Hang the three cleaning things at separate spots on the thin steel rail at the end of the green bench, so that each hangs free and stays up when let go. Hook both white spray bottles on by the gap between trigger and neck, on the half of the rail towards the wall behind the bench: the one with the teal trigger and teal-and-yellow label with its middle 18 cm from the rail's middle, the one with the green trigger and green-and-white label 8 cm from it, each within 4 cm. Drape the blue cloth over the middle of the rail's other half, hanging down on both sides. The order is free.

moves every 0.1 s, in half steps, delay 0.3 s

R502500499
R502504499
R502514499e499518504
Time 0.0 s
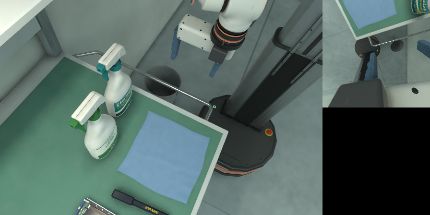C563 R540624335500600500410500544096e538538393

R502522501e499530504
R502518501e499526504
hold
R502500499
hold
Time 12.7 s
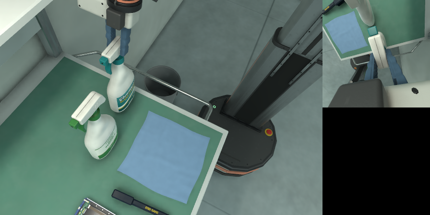C563 R484617341491598482410500543024e535589396

R506492502499500502500
hold
R502494509501502502500
R495494524506506502500
R485494546513512504500
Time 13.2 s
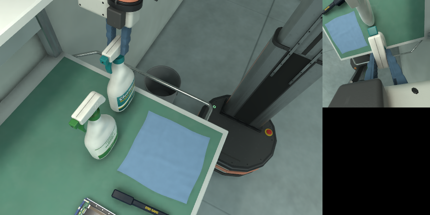C563 R484616342491598482410500543024e535588397

R479494567520516504500
R472494584522520504500
R467496595524524505500
R464502598525524507500
R464512598525522507500
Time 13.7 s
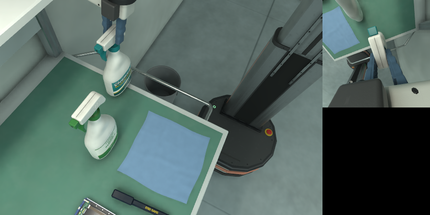C563 R480617353489599494415493552024e535586399

R465526594525522507500
R470540589525522507500
R478558579521518508500
R485570568519514507500
R494574559517510507500
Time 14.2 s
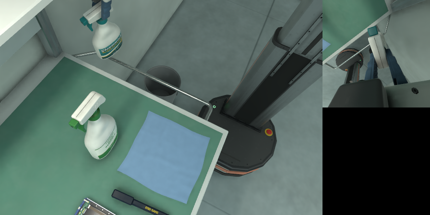C563 R469621376484597516427477564024e535583403

R503580547513506506500
R511580541510502503500
R521576537506496500500
R529572531501490496500
R537568523498484491500
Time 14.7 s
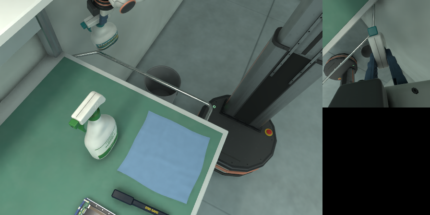C563 R462643393480593531437463568024e538591403

R545560511499480489500
R551552498498476487500
R551542488498474485500
R549532483498474485500
R540520484499478489500
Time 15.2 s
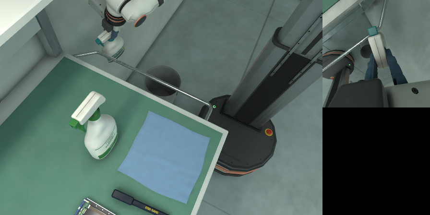C563 R470666400482595524425470560024e541593410

R529510487500486494500
R519500493503492497500
R511494497502496499500
hold
R504492501506500502500
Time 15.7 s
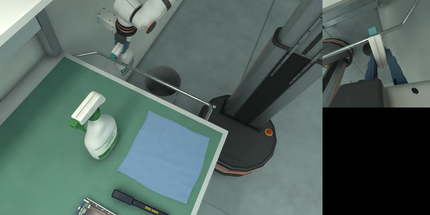C563 R479675396489598518412482545024e542593413

hold
hold
hold
hold
R498500501506500502500
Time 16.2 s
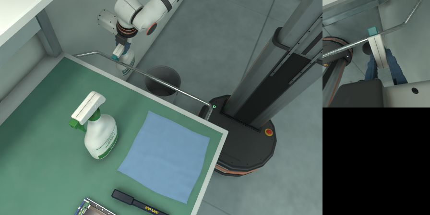C563 R479675395490598518412483544024e543594413

R497512497
R500520494
R501520498
R503516503
R507514506501500502500
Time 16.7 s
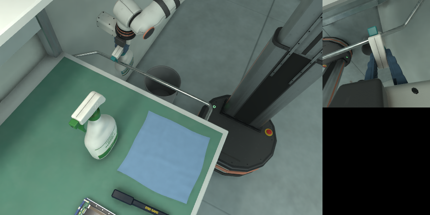C563 R478678395489598519412482543024e544600410

R504512507497500503500
R504510509493500502500
R504508507488498505500
R504508507483496508500
R505508505479496509500
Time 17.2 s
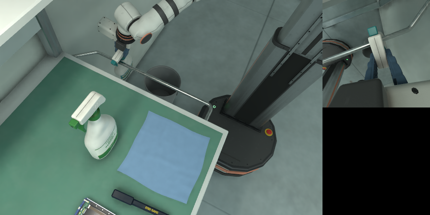C563 R478685396488598515412483544023e546606407

R503508505477498508500
R503506505479498509500
R501506504479498507500
R503506505481496507500
R501506504483498508500
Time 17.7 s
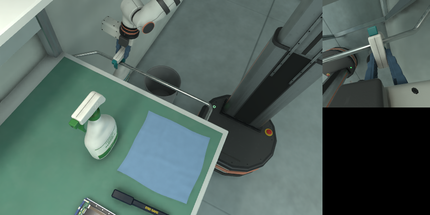C563 R478689398482598491411488545024e546601414

R502502507488500507500
R503498503493500504500
R501494502497500503500
hold
hold
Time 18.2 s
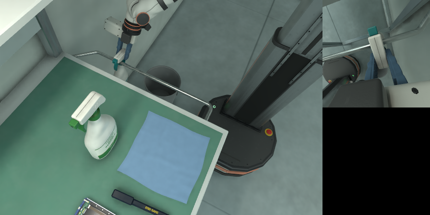C563 R478693398478593472411492544024e547601414

R504498499498500501518
R506498500
R509498498
R509496498
R507488496502500501500
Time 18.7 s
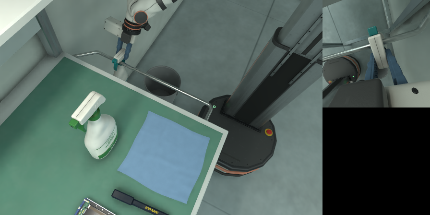C563 R477693398478593470411493544024e547602413

R508480494504500499500
R507474491510500494500
R505468491517500492500
R503460490522500490500
R503458490522500488500
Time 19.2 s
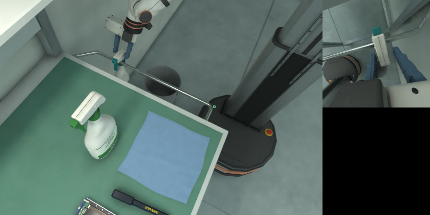C563 R479690398478594473411492544042e546598416

R502466492517500490500
R503476497512500495500
R502486499507500498500
hold
hold
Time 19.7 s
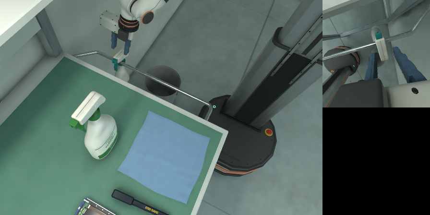C563 R478681396487599490410492543042e542589416

hold
hold
R505498497
R504498495
R503498497
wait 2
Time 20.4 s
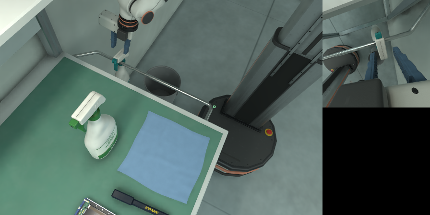C563 R478680396487599492410492543042e542589416

R504494499
R504480499e501490498
R502462499e502476499
R504450499e501458498
R506446500e496444499
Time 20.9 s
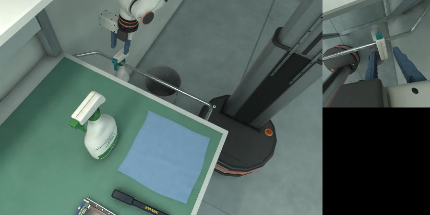C563 R478680395487599492410492543042e542588416

R504444499e494440498
R504448501e496452499
R504460499e506478500
R504478499e508498500
hold
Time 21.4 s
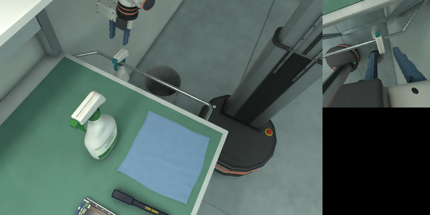C563 R478666395487599492410492543042e541575415

R502498499500500500500
R502498499
hold
R504496499500500500503
R505494489498500499500
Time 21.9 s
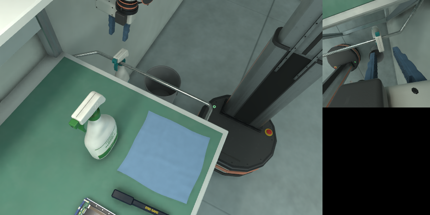C563 R478663395487599492410492543042e542572415

R504490472498498499508
R504486449494496498500
R507480425491496495505
R507474409489496495500
R509470401488496497506
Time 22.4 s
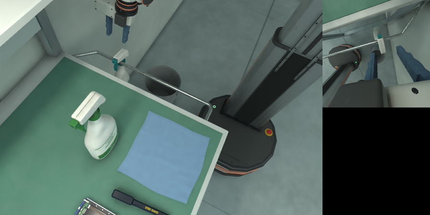C563 R478662391488599490409493542050e542572415

R512466399488496497500
R511464401488496497506
R511464401487496496500
R513464402487496496503
R515460402488496497500
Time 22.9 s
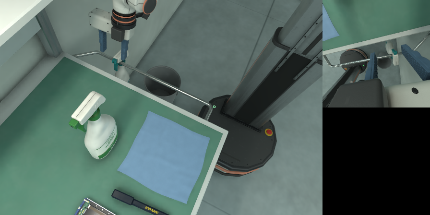C563 R480654366493598480408501539065e542579410

R517458405488496497500
R517452409490498497500
R518442416495498496500
R519432426499500498500
R518424437501502502500
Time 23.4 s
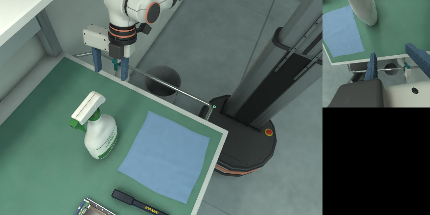C563 R483643339497595469407508535070e542587396

R510420443502506507500
R502418442501510513500
R492422441496510513500
R481428443490508512500
R481444451491504510500
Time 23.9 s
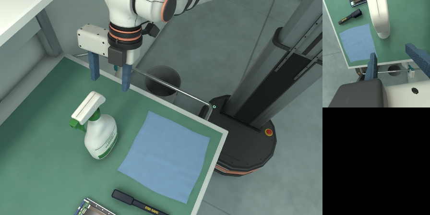C563 R486624320493595469408506538070e543589380

R487464465494502507500
R493480481495500505500
hold
hold
hold
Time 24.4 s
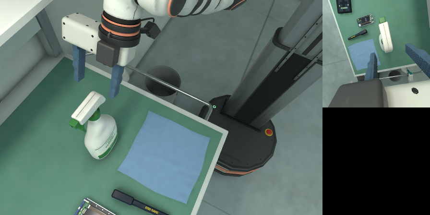C563 R482609307483592464410500543070e543584364

R504498501
hold
hold
R503498503
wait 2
R502500501500500500496
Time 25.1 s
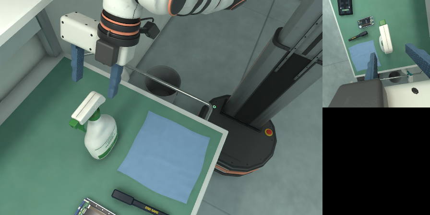C563 R482608307483591463409500542070e543584364

R498512499
R492524498500502500500
R487538494
R481548493500502500496
R483542495
R485528496499502502493
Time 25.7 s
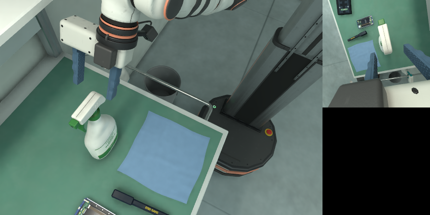C563 R480611307483591463410500543066e544584363

R485514494
R487504494
hold
R500498500
hold
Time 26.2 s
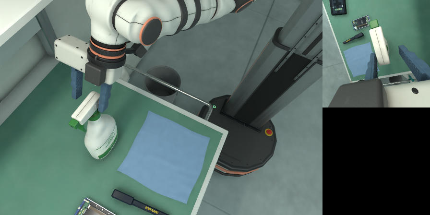C563 R475621305483591463410501544055e544581358

R504498501499500502460
R504498501500500500460
R502498501500500500460
R502498501500500500460
R504498501
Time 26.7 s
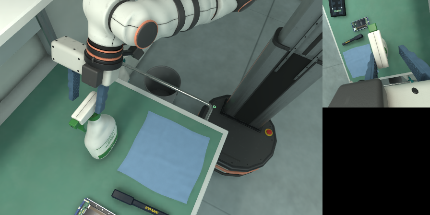C563 R474621305482591463410500544050e544579356

hold
R503496503
R505490504
R509482507
R510474509
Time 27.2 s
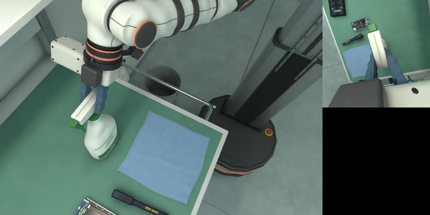C563 R474621305482591463410500544024e544579356

R508470509
R507474506499500504500
hold
hold
hold
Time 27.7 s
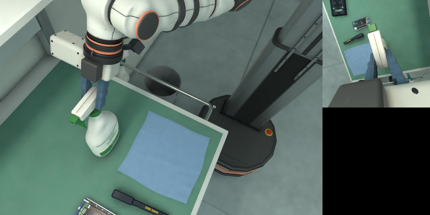C563 R475618306483592464410501544024e544580358

R512492518501496498500
R523488538501492496500
R534488564503490490500
R543488583504484485500
R549490597507480481500
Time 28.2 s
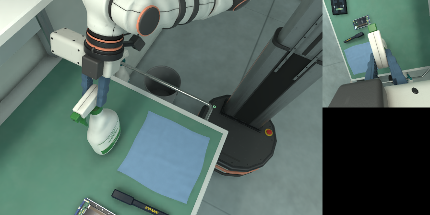C563 R476617308486592464409502542023e543580359

R553490600509480482500
R554494603511478482500
R552498604514478481500
R547506605515478477500
R541516605515480475500
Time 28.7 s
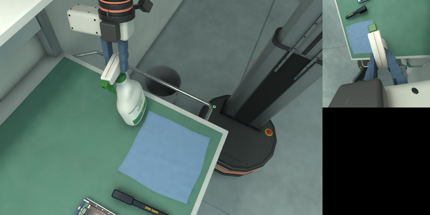C563 R487616331507594467405517528024e538582385

R530528600512484479500
R520540597510488480500
R516548592507492483500
R516554583506496487500
R514558575504500493500
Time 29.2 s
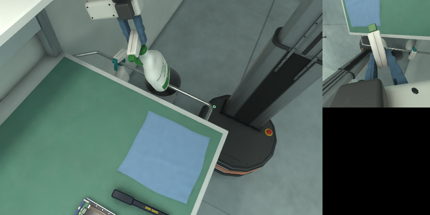C563 R496623357532593480407535513024e536564406

R518560569504502495500
R518564561502506499500
R517566551505508505500
R517566544506510510500
R514564539507512512500
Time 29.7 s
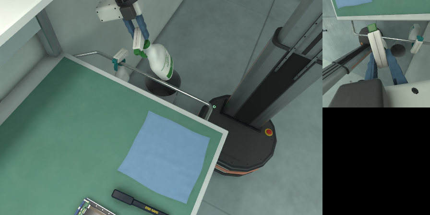C563 R498641377538591481409540512024e537564410

R510562530506516516500
R509558519505518520500
R507552512504520522500
R506544508504522522500
R505534505502520521500
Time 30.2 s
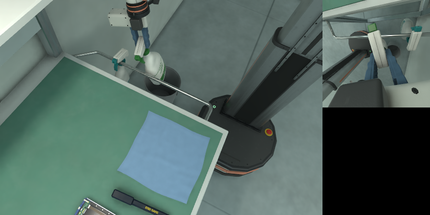C563 R499663387519596480406524525024e540567414

R507524504501518519500
R506512502500514515500
R506504500498508508500
R505500497499504502500
hold
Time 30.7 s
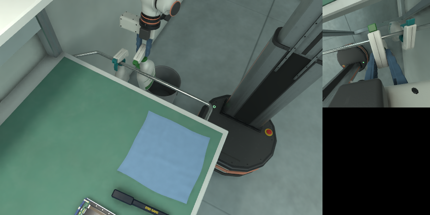C563 R499675389492598479409501542024e544569420

hold
hold
hold
hold
R499502496
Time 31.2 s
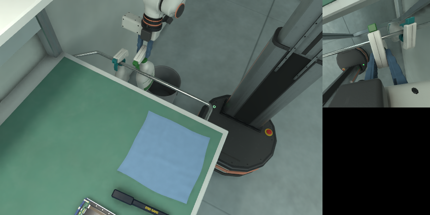C563 R499676389490597479410500544024e546571422

R498512491
R499518487499500502500
R501518490
R504518495
R504516499499500502500
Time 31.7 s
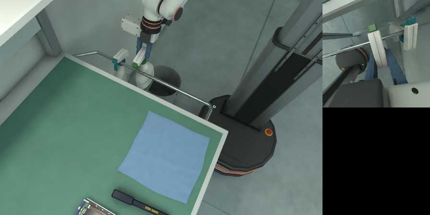C563 R498679389490597480410500544024e548576422

R506514502497500503500
R504514501493500504500
R504514501488500507500
R502512501483500510500
R503514503483500510500
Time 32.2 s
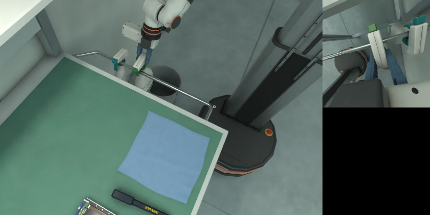C563 R498685388488596477410499544024e554586421

R503514503483500510500
R501514502482500512500
R501512502483500510500
R501508502488500507500
R501502502492500506500
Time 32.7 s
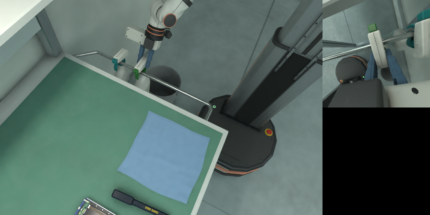C563 R499691388480588458410500544024e556591419

hold
R504496499
hold
hold
R505500497500500500518
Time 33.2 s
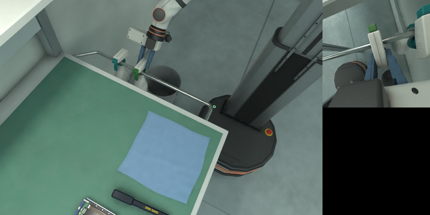C563 R498693388475583450410500544024e556594415

R505500495
R507500496
R510498494
R507490496
R505480495504500499500
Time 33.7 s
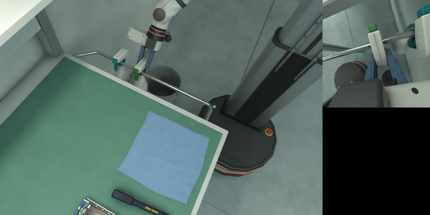C563 R499694388475583450410500544030e556594415

R506474493512500495500
R505468491517500490500
R501462488520500489500
R499460487522500490500
R501468490519500493500
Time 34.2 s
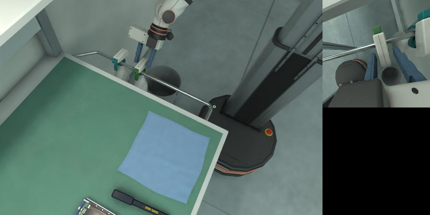C563 R500690387477585454410499544042e556590420

R502480494512502495500
R503490497
R501496496502500499500
R501498498
R502498499
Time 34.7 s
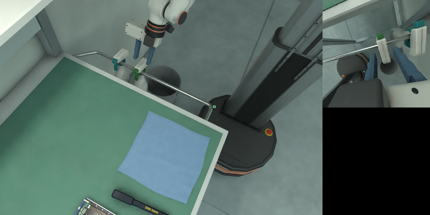C563 R500682385484594469410499545042e553581424

hold
hold
R503496490501506498500
R504492478501512496497
R508490465502518494500
R513488454503526490496
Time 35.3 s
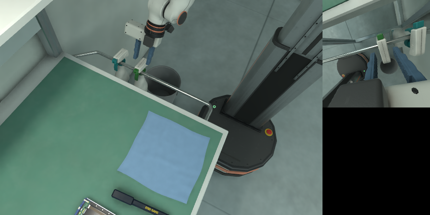C563 R500681385484594470410499544042e552581424

R513488446503532490500
R516490444503532490500
R518490443503532490500
R519492441503534490497
R519494441502534492500
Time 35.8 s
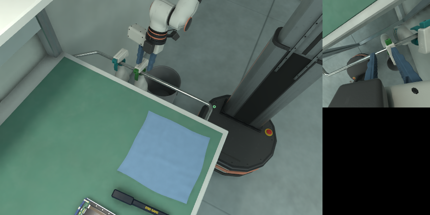C563 R502679375485596475422504562038e553584422

R521494441502534492500
R523494442503534490500
R523494442503534490497
R523494442502532492500
R523494442504532493500
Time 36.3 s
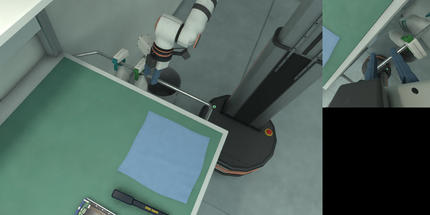C563 R506677360486597482446508584035e558596415

R525496443504534493500
R525496443502534492500
R523494442502534492500
R525492443505534491500
R525494443505532491500
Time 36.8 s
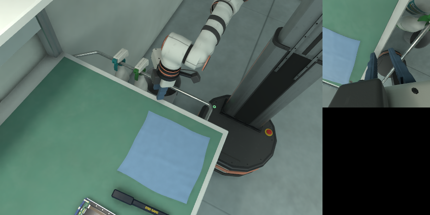C563 R512676344488599489477508597032e565608398

R525494441502532492500
R527492441502534492500
R527492443504534493500
R525492447504532493500
R524492451504528495500
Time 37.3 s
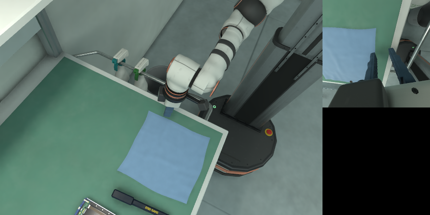C563 R519674328494600495510505599032e569612379

R519494464501520496500
R511496476501514496500
hold
R503498497
hold
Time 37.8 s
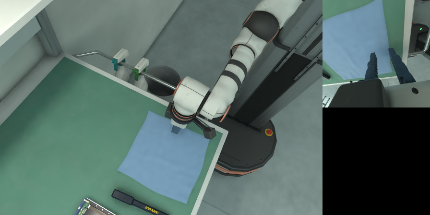C563 R525672314499600500537501593032e572609363

R504498501
hold
hold
hold
hold
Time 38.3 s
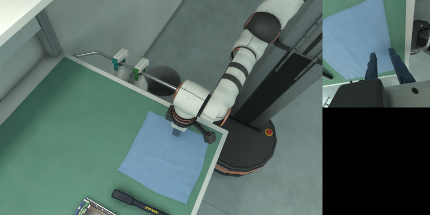C563 R525672313500600500540500592032e572608361

R500500500
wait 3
R501514502
R501528502
R502528501
R502522501499500502500
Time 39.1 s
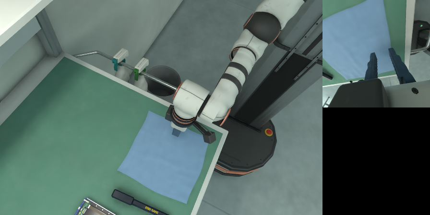C563 R525672313500600500540500592032e572608361

R502518501
R504516501
R502508501
hold
R502504501500500500494
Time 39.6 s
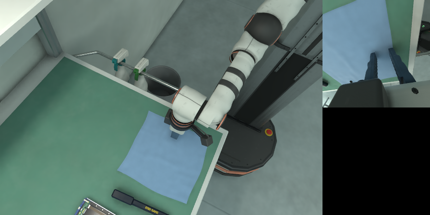C563 R525679313500600500540500592032e572608359

hold
hold
R502504501
R502504501498500499494
hold
